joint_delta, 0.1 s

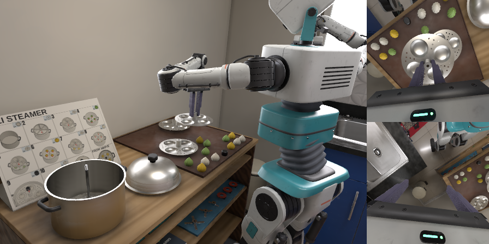R joints 147 75 -109 118 -59 115 -113, 300 -350 396, 0 0 -100, 34 94 0, 128. L joints 77 35 -73 96 79 -100 58, 486 164 173, 1 0 -100, -1 100 0, 24. Torso joints 395. Base. Camera -519 868 558, 80 -51 -33, -52 -85 5

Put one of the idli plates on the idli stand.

R499501499503499499501500 L496608523585530480479476 T501 B500500500
